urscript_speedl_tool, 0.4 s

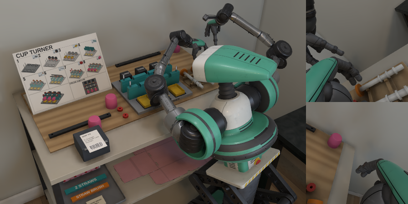R 313 872 1713, 0 100 0, -28 0 96, 95, tips 14 -8 124, 24 102 125, 7 102 126, -10 40 66, -21 40 59. L 243 918 1586, 20 97 14, -79 24 -56, 38, tips 15 -20 125, 23 -73 125, 6 -73 125, -10 -40 66, -22 -40 59. Base. Camera 1064, 0 61 80, 100 1 0

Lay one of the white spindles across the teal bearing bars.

speedl(in_tool([0.000, 0.000, 0.000, 0.00, 0.00, 0.00]), a=5) # right
rq_move(2) # right
set_thumb([0.000, 0.000, 0.000]) # right
set_index([0.000, 0.000, 0.000]) # right
set_middle([0.000, 0.000, 0.000]) # right
set_ring([0.000, 0.000, 0.000]) # right
set_little([0.000, 0.000, 0.000]) # right
speedl(in_tool([0.003, 0.012, 0.128, 0.01, 0.04, 0.12]), a=5) # left
rq_move(153) # left
set_thumb([0.000, 0.000, 0.000]) # left
set_index([0.000, 0.000, 0.000]) # left
set_middle([0.000, 0.000, 0.000]) # left
set_ring([0.000, 0.000, 0.000]) # left
set_little([0.000, 0.000, 0.000]) # left
set_base([0.000, 0.000, 0.000])
